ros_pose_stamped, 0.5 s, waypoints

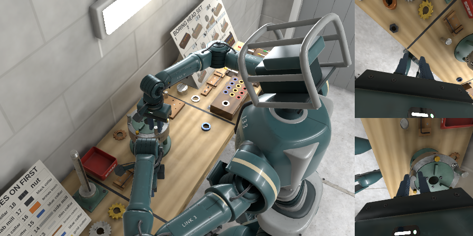R 446 47 183, -1 0 -100, 99 16 -1, 22. L 313 270 199, 0 0 -100, 52 -85 0, 30. Base. Camera -70 725 1219, 35 -55 -76, -85 -53 0
right_pose: {position: {x: 0.4460, y: 0.0470, z: 0.1830}, orientation: {x: -0.648, y: -0.762, z: 0.003, w: 0.003}}
right_gripper: {position: 0.0223}
left_pose: {position: {x: 0.3131, y: 0.2697, z: 0.1988}, orientation: {x: 0.962, y: 0.272, z: 0.001, w: 0.000}}
left_gripper: {position: 0.0297}
base: {forward: 0.0000, left: 0.0000, turn_left: 0.000}

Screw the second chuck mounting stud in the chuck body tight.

right_pose: {position: {x: 0.4460, y: 0.0472, z: 0.1818}, orientation: {x: -0.117, y: -0.993, z: -0.001, w: 0.004}}
left_pose: {position: {x: 0.3131, y: 0.2696, z: 0.1989}, orientation: {x: 0.962, y: 0.272, z: 0.001, w: 0.000}}
base: {forward: -0.0002, left: 0.0000, turn_left: 0.000}
